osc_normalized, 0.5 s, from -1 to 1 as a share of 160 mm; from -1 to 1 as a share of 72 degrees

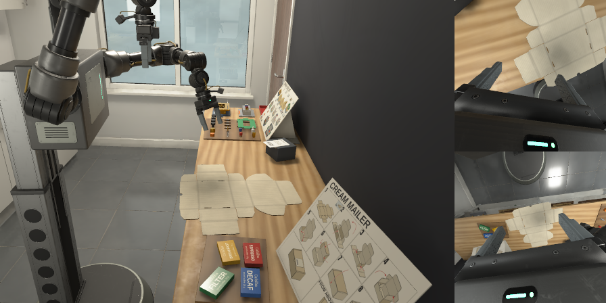R 318 0 531, 0 0 -100, 0 100 0, 110. L 570 215 220, 30 -26 -92, -61 -80 3, 110. Base. Camera 448 -1234 746, 12 90 -41, 99 -11 4

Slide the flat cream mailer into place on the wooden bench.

[0.000, 0.000, 0.000, 0.000, 0.000, 0.000, -1.00, 0.092, -0.216, 0.082, 0.324, -0.185, -0.426, -1.00, 0.000, 0.000, 0.000]
